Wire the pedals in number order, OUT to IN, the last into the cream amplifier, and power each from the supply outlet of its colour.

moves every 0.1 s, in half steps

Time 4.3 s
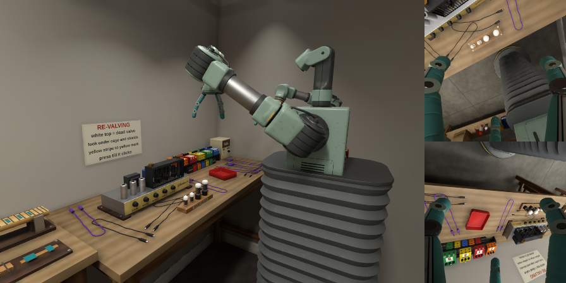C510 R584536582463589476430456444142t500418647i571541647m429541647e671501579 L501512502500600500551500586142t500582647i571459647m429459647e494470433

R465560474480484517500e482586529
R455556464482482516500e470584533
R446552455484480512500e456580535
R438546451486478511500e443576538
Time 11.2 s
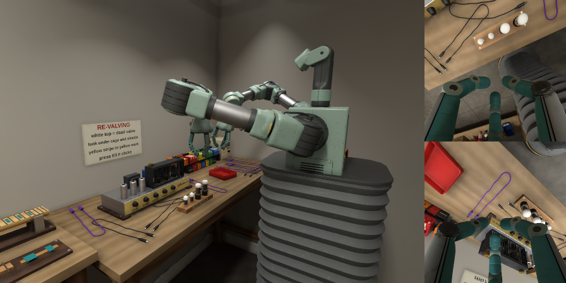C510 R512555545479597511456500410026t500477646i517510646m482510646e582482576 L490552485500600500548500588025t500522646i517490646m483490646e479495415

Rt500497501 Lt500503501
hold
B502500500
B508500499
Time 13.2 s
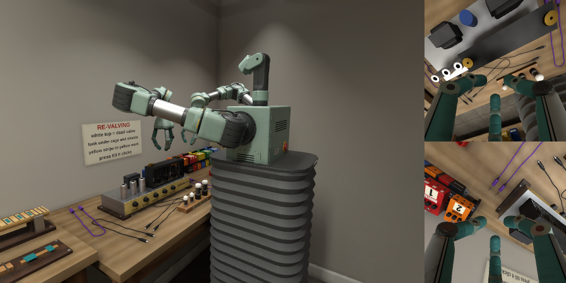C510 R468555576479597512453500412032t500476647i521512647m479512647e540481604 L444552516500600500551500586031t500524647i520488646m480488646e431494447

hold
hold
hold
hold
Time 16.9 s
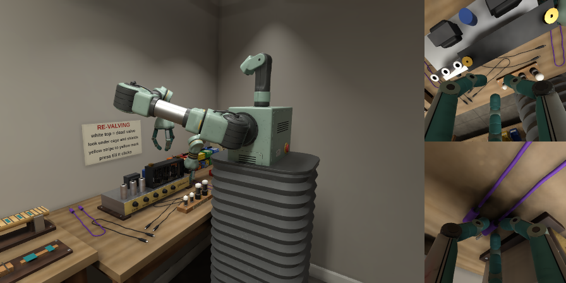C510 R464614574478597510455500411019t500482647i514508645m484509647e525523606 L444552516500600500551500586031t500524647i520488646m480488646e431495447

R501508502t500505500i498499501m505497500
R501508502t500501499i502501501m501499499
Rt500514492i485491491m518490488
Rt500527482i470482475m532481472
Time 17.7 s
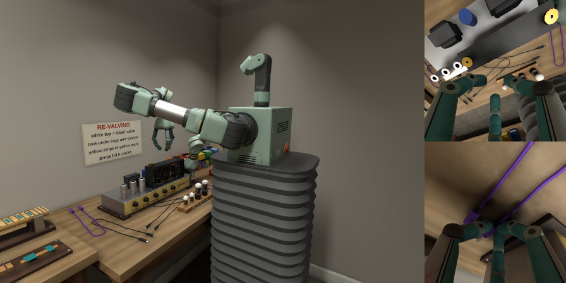C510 R464615574478597511455500411005t500487644i507507643m497508642e525523606 L444552516500600500551500586031t500524647i520488646m480488646e431495447

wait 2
R503496498
R503490498
R503480498
R503472498t500530479i469479468m528477469
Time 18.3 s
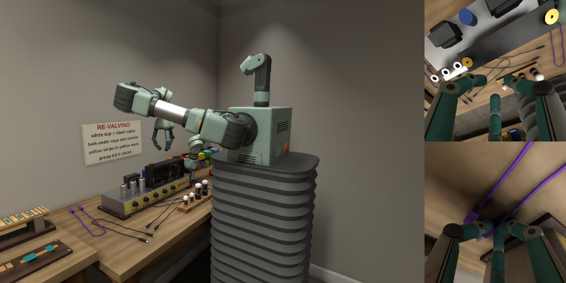C510 R464614574478597511455500411005t500487644i507507643m497509642e525523606 L444552516500600500551500586031t500524647i520488646m480488646e431495447

R503468498t500525484i474482476m523480477
R502466499t500523486i476483479m520481480
R504454502
R508438507
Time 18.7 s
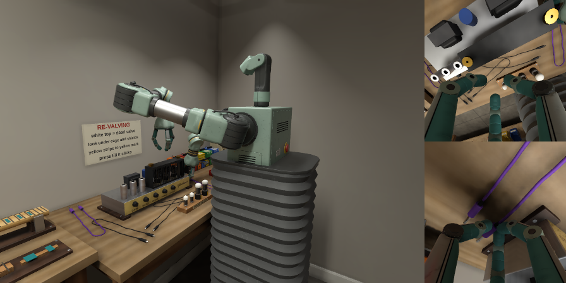C510 R464609574478597511455500411006t500486644i507507643m497508642e526519607 L444552516500600500551500586031t500524647i520488646m480488646e431495447

R516418518500498500500e527440512
R524406532
R538406551
R550416567499498498500
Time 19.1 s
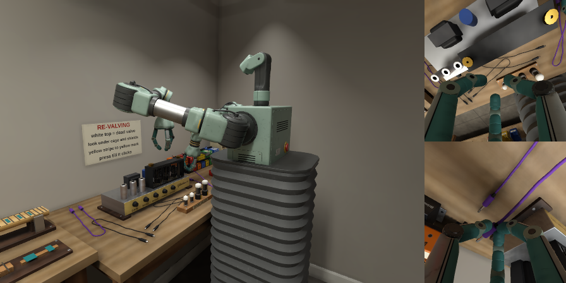C510 R467595579478597511456500410006t500486644i507507643m497508642e533509610 L444552516500600500551500586031t500524647i520488646m480488646e431495447

R562430586499496498500
R570442597
R576452605e612476533
R579456608502498499500
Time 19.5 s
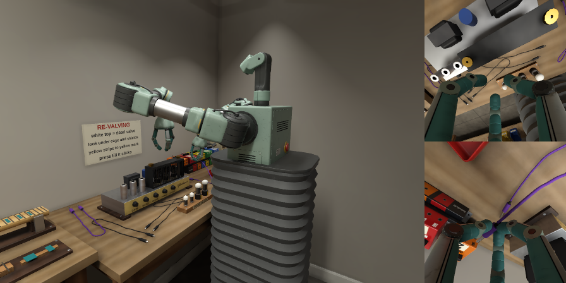C510 R478585594478597510457499410006t500486644i507507643m497508642e550504617 L444552516500600500551500586031t500524647i520488646m480488646e431495447

R579458608500496497500
R578460607
R570464597
R561468584500498500500
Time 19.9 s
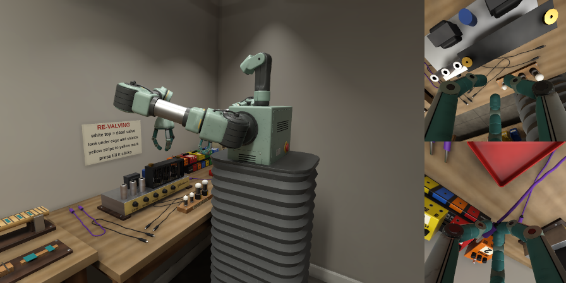C510 R490579612479597509459500409006t500486644i507507643m497508642e569502620 L444552516500600500551500586031t500524647i520488646m480488646e431495447

R546474565500498500500
R534480545
R520488523
R509492508
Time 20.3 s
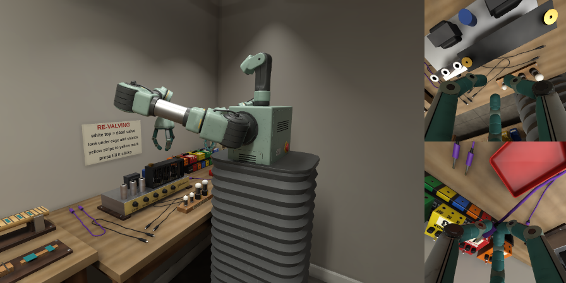C510 R496576621479597509460499408006t500486644i507507643m497508642e578503620 L444552516500600500551500586031t500524647i520488646m480488646e431495447

hold
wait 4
R499496496
hold
hold
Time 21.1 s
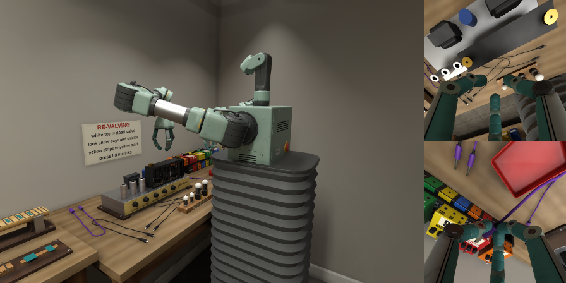C510 R496576622479597509460500408006t500486644i507507643m497508642e578502620 L444552516500600500551500586031t500524647i520488646m480488646e431495447

R500496497
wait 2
R500508497
R498524497e483502500
R492544499e472516503
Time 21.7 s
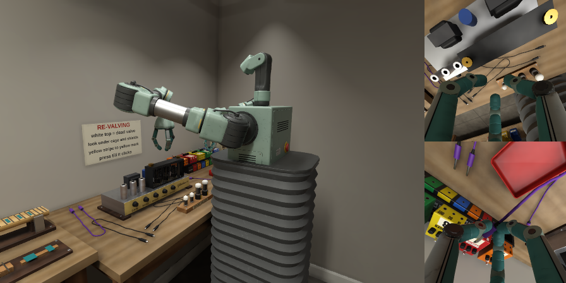C510 R496577622479597509460500408006t500486644i507507643m497508642e577503620 L444552516500600500551500586031t500524647i520488646m480488646e431495447

R487560502e468522504
R480572507
R474574512
R471564514
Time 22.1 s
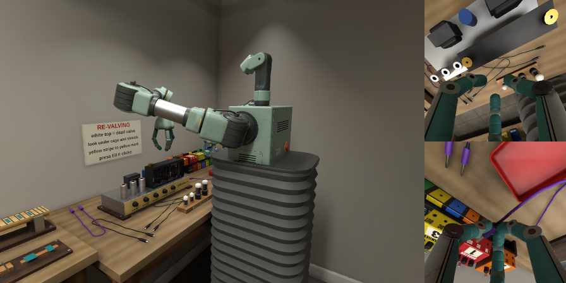C510 R493588623479597509460500409006t500486644i507507643m497508642e572507621 L444552516500600500551500586031t500524647i520488646m480488646e431495447

R472550513
R478534511
R485522506
R492510503
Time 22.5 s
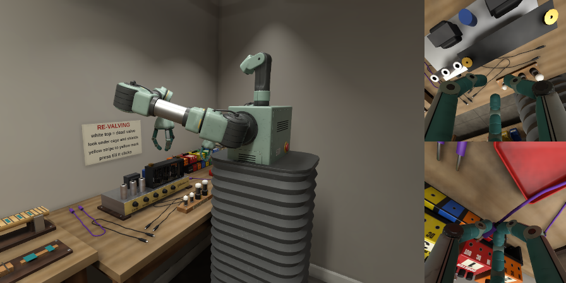C510 R489596625479597509460499409006t500486644i507507643m497508642e567511621 L444552516500600500551500586031t500524647i520488646m480488646e431495447

hold
hold
hold
R496496501
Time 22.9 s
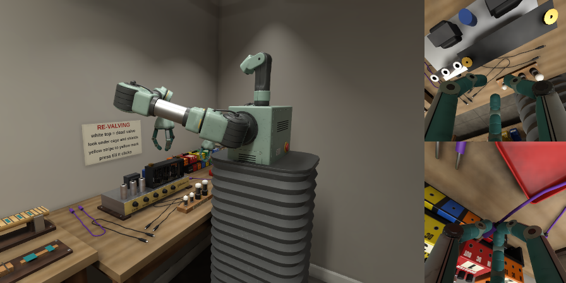C510 R489597626479597509460499408006t500486644i507507643m497508642e566512621 L444552516500600500551500586031t500524647i520488646m480488646e431495447

R491496504500500497500
R484496509
R480496510499502496500
R478496511
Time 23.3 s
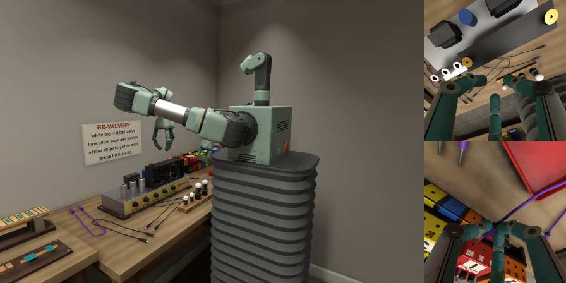C510 R486597627480598509459500409006t500486644i507507643m497508642e564512621 L444552516500600500551500586031t500524647i520488646m480488646e431495447

R480494510
R484496509
R486496508
R489496506
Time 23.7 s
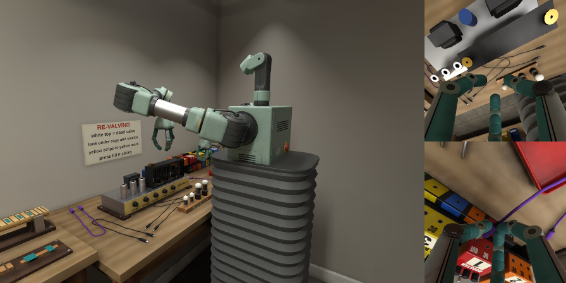C510 R483596629481598508459500409006t500486644i507507643m497508642e560512620 L444552516500600500551500586031t500524647i520488646m480488646e431495447

R492496503
R496496501
hold
hold
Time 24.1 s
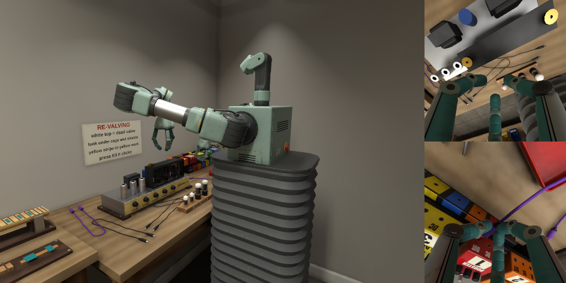C510 R482596630481598508459500409006t500486644i507507643m497508642e559512620 L444552516500600500551500586031t500524647i520488646m480488646e431495447

hold
R496496501
R491496504
R483496508
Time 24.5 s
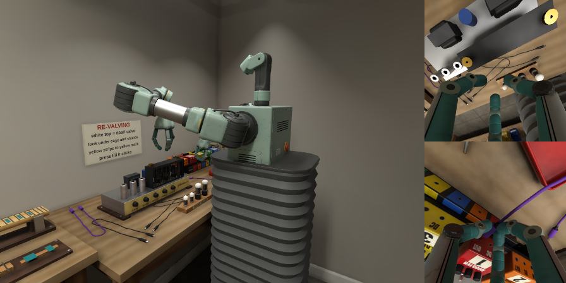C510 R481596630481598508459500409006t500486644i507507643m497508642e558512620 L444552516500600500551500586031t500524647i520488646m480488646e431495447

R478496511
R475494514t500525484i474482477m522480477
R475496514t500528481i471481472m525479473
Rt500531478i468479467m528477468
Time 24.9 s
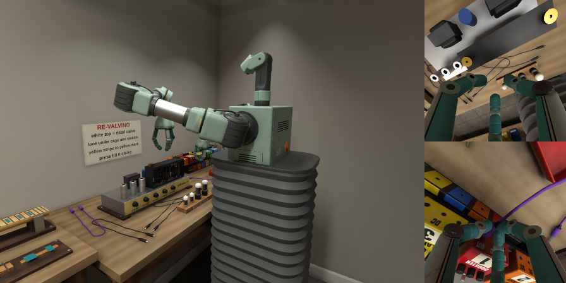C510 R479597632482598508459500409006t500486644i508507643m498508642e555513619 L445552516500600500551500586031t500524647i520488646m480488646e431495447

Rt500533476i466478464m529476465
hold
R492494503
hold
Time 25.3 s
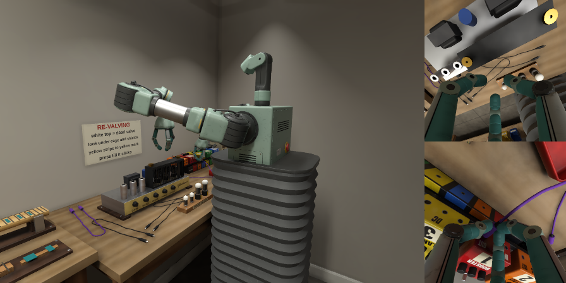C510 R478597633482598508459500409005t500487644i508507643m498509642e554513619 L444552516500600500551500586031t500524647i520488646m480488646e431495447

hold
hold
hold
R488494504
R485494506
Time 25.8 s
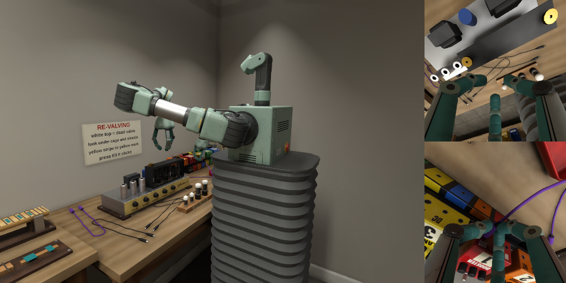C510 R477597633482598508458500409005t500487644i508507643m498509642e554513619 L444552516500600500551500586031t500524647i520488646m480488646e431495447

R482494509
R483494508
hold
hold
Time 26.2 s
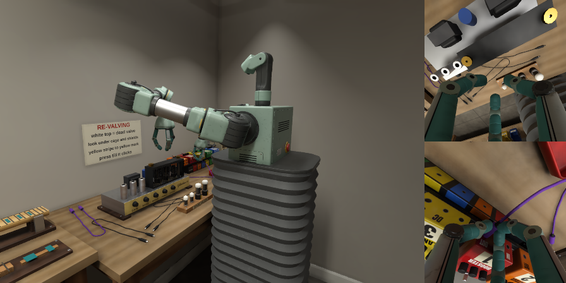C510 R477597633482598508458500409006t500487644i508507643m498509642e552514619 L445552516500600500551500586031t500524647i520488646m480488646e431495447

R492494503
R497494500
R502494496
R507494492
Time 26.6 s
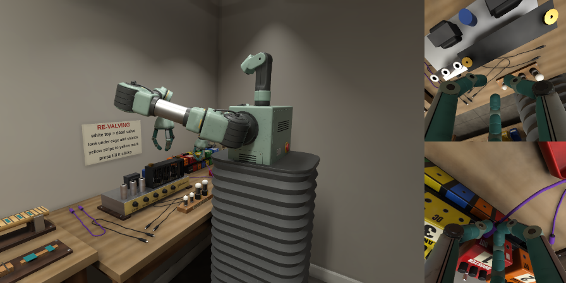C510 R477597633482598508458500409005t500487644i508507643m498509642e553514619 L444552516500600500551500586031t500524647i520488646m480488646e431495447

hold
hold
hold
hold
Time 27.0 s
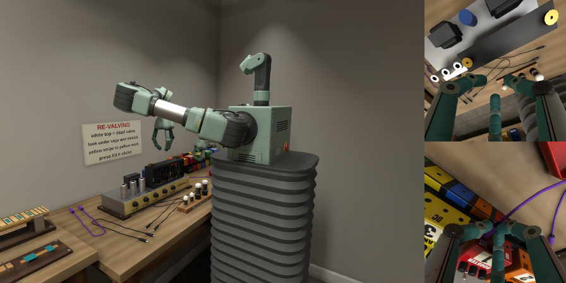C510 R477597633481598509459500409005t500487644i507507643m497508642e554513619 L444552516500600500551500586031t500524647i520488646m480488646e431495447

R502496496t500529479i469480469m528479469
R500496497t500516491i483488487m514488487
Rt500498500i504499500m494500501
Rt500491502i512504503m485505504
R502494496t500491502i513504503
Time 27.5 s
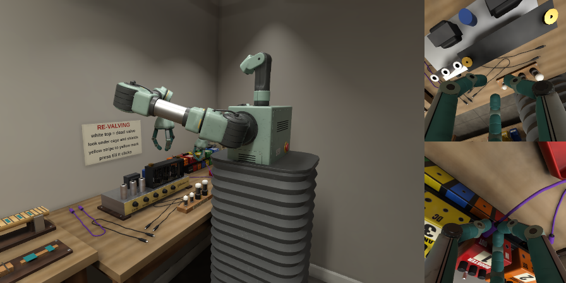C510 R477596633481598508459500409011t500483645i510508644m494509643e554513619 L444552516500600500551500586031t500524647i520488646m480488646e431495447

Rt500491502i513504504m486504504
R500490497t500496501i510504502m485504503
R500486497i503502501m485503503
R505476494500500500500i499500500m485503503
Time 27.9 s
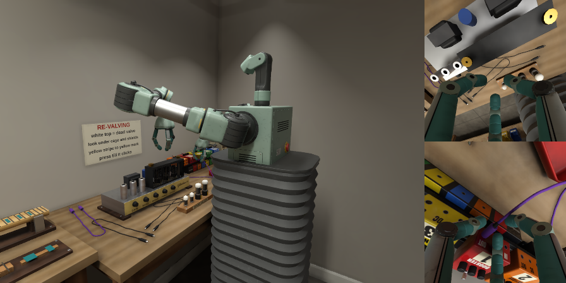C510 R478596633481598508459500409030t500475647i523513647m486513645e555513619 L444552516500600500551500586031t500524647i520488646m480488646e431495447

R510466490m485502503
R514450482m485500503e512468499
R517440470499502498500m492499501
R511428454498504497500m503498500
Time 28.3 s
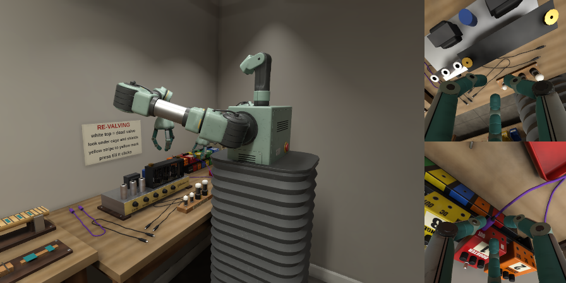C510 R480590630481598508459500409038t500475647i521512647m471513648e558508619 L444552516500600500551500586031t500524647i520488646m480488646e431495447

R502422439498508494500m507499499
R481426422497510492500m508499499
R463436408496512491500
R448460397496514491500
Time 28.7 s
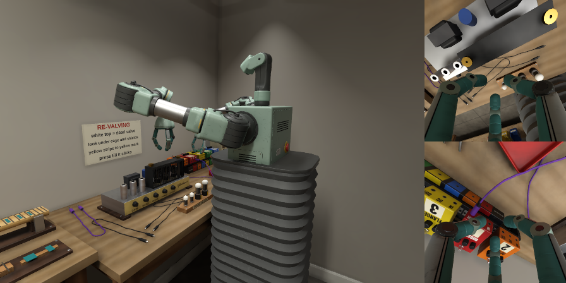C510 R478578619485599507454500411033t500475647i521512647m478512647e555501617 L444552516500600500551500586031t500524647i520488646m480488646e431495447

R441484392496514491500
R441516392496514491500
R445542396494514489500
R452564409494514492500e405532464
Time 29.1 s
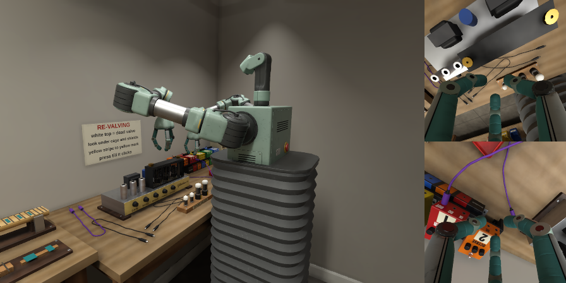C510 R469579602491599506447500415032t500475647i521512647m479512647e541500612 L444552516500600500551500586031t500524647i520488646m480488646e431495447

R460578423494512492500e415546466
R471578442496508495500
R480568457498506497500
R489550476
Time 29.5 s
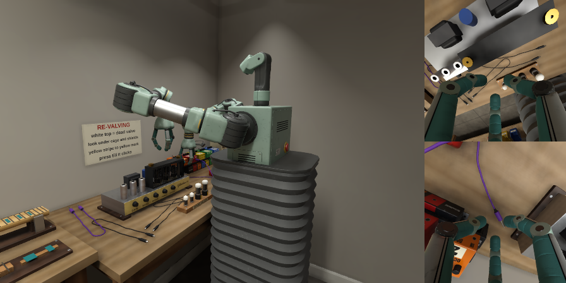C510 R463591592495600504443501418032t500475647i521512647m479512647e529506607 L444552516500600500551500586031t500524647i520488646m480488646e431495447

R495532486
R501518494
hold
hold
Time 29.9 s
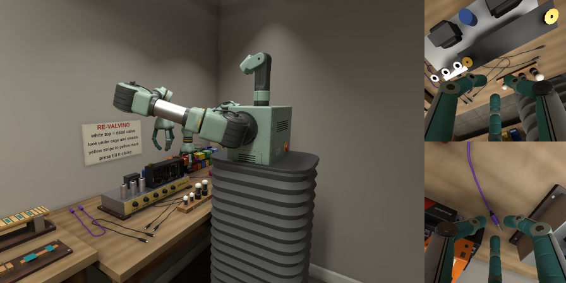C510 R462596590496600504442500419032t500475647i521512647m479512647e527509607 L444552516500600500551500586031t500524647i520488646m480488646e431495447

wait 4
R503498500
hold
hold
R502498499500494500500
R500502500501488502500
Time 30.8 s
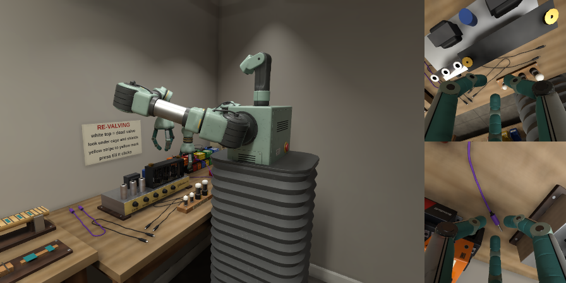C510 R462596590495600504443500418032t500475647i521512647m479512647e527510607 L444552516500600500551500586031t500524647i520488646m480488646e431495447

R497506500502476503500
R494510499502464506500
R493510500502456506500
R490512500502454506500
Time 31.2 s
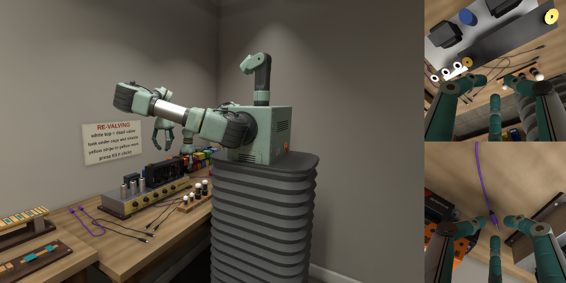C510 R461598590493600503457500410032t500475647i521512647m479512647e528511607 L444552516500600500551500586031t500524647i520488646m480488646e431495447

R490512500503454508500
R488512501503452508500
R491512502502452509500
R491512502500452507500
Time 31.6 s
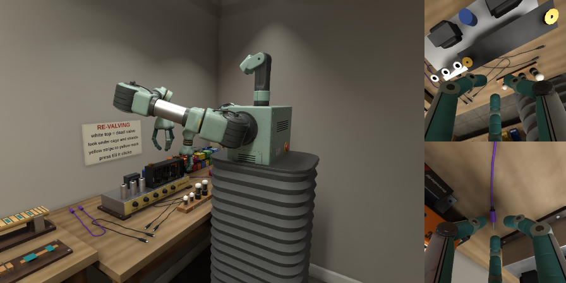C510 R459600591488599502483500401032t500475647i521512647m479512647e528513607 L444552516500600500551500586031t500524647i520488646m480488646e431495447

R491514502500452507500
R490516500500454507500
R493522500500462507500
R496530501499472506500
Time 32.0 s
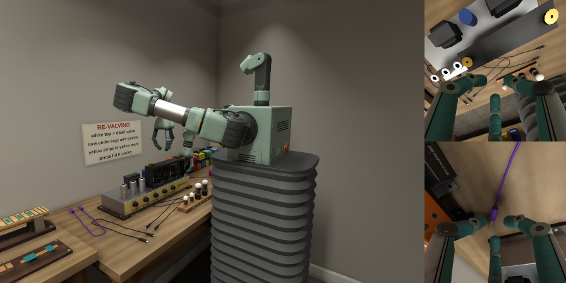C510 R457603591484599499509500400032t500475647i521512647m479512647e529516608 L444552516500600500551500586031t500524647i520488646m480488646e431495447

R497540500500484503500
R500546500
R502544496
R503538498
